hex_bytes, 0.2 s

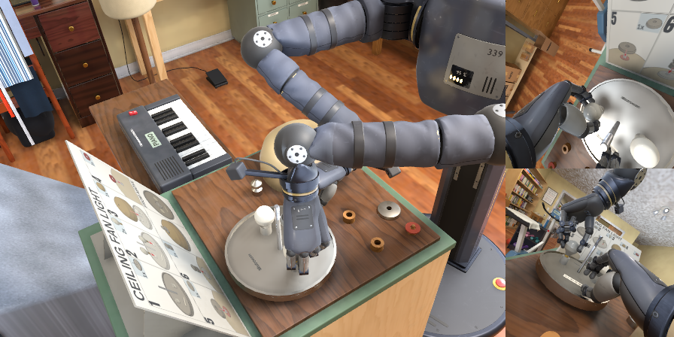R 35 717 618, -48 73 -48, -60 -68 -43, 18, tips 15 31 124, 23 64 125, 6 64 125, -10 40 66, -21 39 60. L 14 682 516, -2 95 33, -6 -33 94, 34, tips 16 -22 124, 24 -71 125, 6 -71 125, -10 -40 61, -21 -40 55. Camera 778, -6 67 74, 100 9 0

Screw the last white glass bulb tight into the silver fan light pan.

800800800800800800902800800800800800800800800800800800800800800800807804801803672C76CC38008008008008008008008008008008007F37FB8027EE
